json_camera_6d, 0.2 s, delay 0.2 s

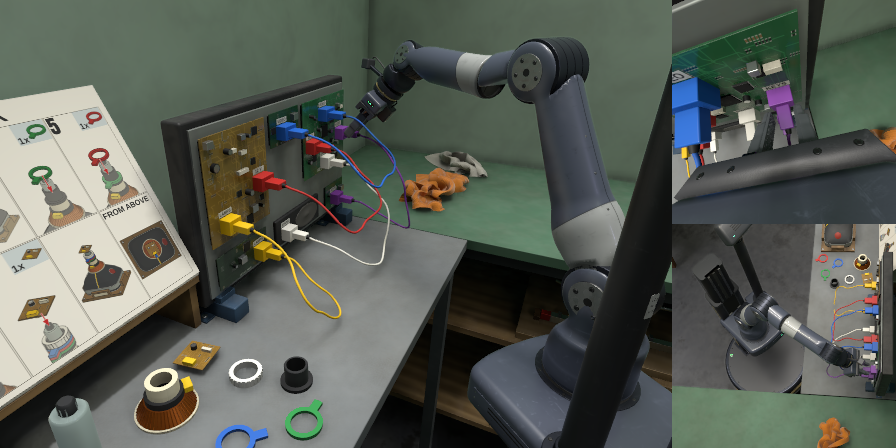R 42 -233 1143, -57 56 60, 45 -40 80, 29. Camera 552, 0 -90 -44
{"arm": {"position": [0.042, -0.233, 1.143], "rotation": [-0.688, -0.726, 0.021, 0.448, -0.402, 0.799], "gripper": 0.029}}

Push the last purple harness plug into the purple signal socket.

{"arm": {"position": [0.070, -0.269, 1.111], "rotation": [-0.688, -0.726, 0.021, 0.448, -0.402, 0.799], "gripper": 0.029}}
